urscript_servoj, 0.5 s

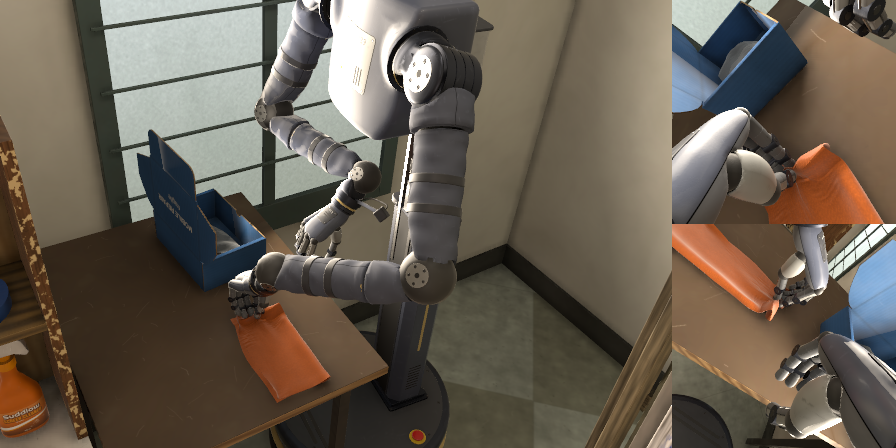R joints 20 14 -110 108 -23 -99 100, 178 27 59, 2 -4 -100, 99 12 2, 26, tips 15 26 124, 21 67 125, 4 68 125, -12 67 122, -28 70 109. L joints 20 38 -65 94 62 -42 -47, 357 94 24, 3 3 -100, -9 100 2, 0, tips 13 -38 123, 18 -50 125, 3 -48 124, -13 -47 121, -27 -49 109. Torso joints 888. Base. Camera 711 1093 1086, -37 -70 -61, -90 42 7
servoj([0.3445, 0.2417, -1.9269, 1.8903, -0.4009, -1.7222, 1.7479]) # right
rq_move(185) # right
set_thumb([0.015, 0.026, 0.124]) # right
set_index([0.021, 0.067, 0.125]) # right
set_middle([0.004, 0.068, 0.125]) # right
set_ring([-0.012, 0.067, 0.122]) # right
set_little([-0.028, 0.070, 0.109]) # right
servoj([0.3519, 0.6692, -1.1291, 1.6412, 1.0797, -0.7277, -0.8276]) # left
rq_move(255) # left
set_thumb([0.013, -0.038, 0.123]) # left
set_index([0.018, -0.050, 0.125]) # left
set_middle([0.003, -0.048, 0.124]) # left
set_ring([-0.013, -0.047, 0.121]) # left
set_little([-0.027, -0.049, 0.109]) # left
set_torso([0.888])
set_base([0.000, 0.000, 0.0000])

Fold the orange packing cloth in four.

rq_move(186) # right
set_thumb([0.015, 0.025, 0.124]) # right
set_index([0.021, 0.067, 0.126]) # right
set_middle([0.004, 0.067, 0.125]) # right
set_ring([-0.013, 0.067, 0.122]) # right
servoj([0.3637, 0.7009, -1.1146, 1.7211, 1.0620, -0.7705, -0.7702]) # left
set_thumb([0.018, -0.065, 0.111]) # left
set_index([0.019, -0.032, 0.117]) # left
set_middle([0.004, -0.041, 0.121]) # left
set_little([-0.028, -0.048, 0.109]) # left
set_base([0.000, 0.000, 0.0003])
